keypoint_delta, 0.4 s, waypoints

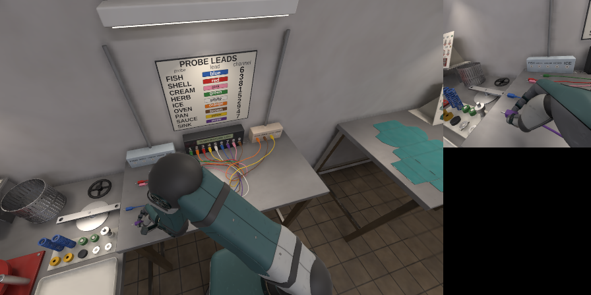R -341 752 257, -70 68 -24, -32 1 95, 0, tips 16 36 124, 16 58 126, 6 44 63. Base. Head 0 48. Camera 1660, 0 74 67, 100 0 0

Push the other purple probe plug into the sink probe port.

R567449540491499521497500523t502526489i505473487m500501499 E500499
